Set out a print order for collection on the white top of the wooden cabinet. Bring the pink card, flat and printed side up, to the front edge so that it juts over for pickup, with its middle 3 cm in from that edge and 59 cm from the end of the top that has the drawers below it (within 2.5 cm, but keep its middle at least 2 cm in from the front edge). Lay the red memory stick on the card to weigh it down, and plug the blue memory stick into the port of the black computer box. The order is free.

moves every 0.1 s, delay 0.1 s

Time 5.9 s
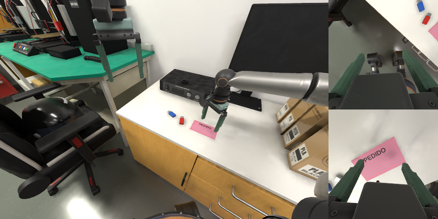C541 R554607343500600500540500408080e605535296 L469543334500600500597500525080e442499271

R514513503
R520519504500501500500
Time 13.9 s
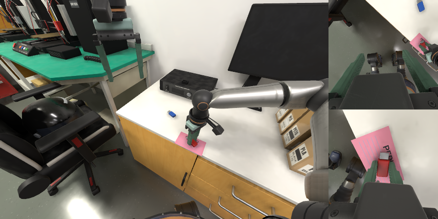C541 R531616325500600500583500555023e596539305 L469543334500600500597500525080e441500271

hold
hold
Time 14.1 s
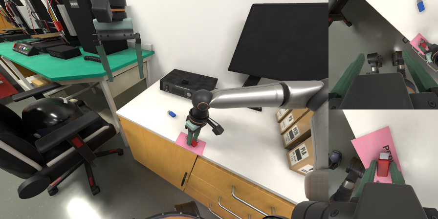C541 R531616325500600500583500555033e596539305 L469543334500600500597500525080e442500271

hold
hold
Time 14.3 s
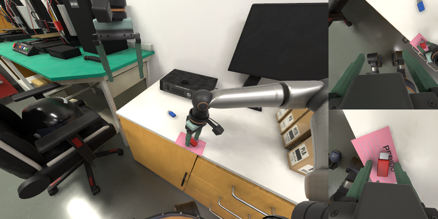C541 R531616325500600500583500555046e596539305 L469543334500600500597500525080e441500271

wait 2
R499495502
R498489506501500500500
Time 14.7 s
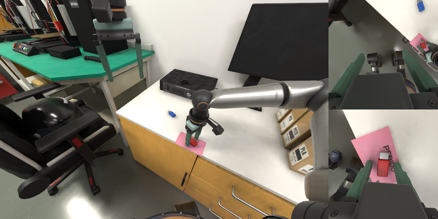C541 R531616325500600500583500555046e596539305 L469543334500600500597500525080e441500271

R493484517503499502500e495490501
R487484529505499504500
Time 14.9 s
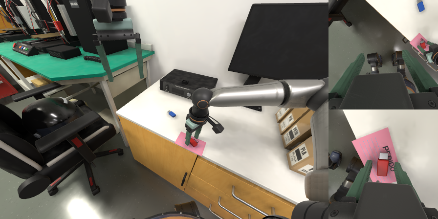C541 R530613327500600501583500556046e596537305 L469543334500600500597500525080e441500271

R480489543507498506500
R475496553509497507500
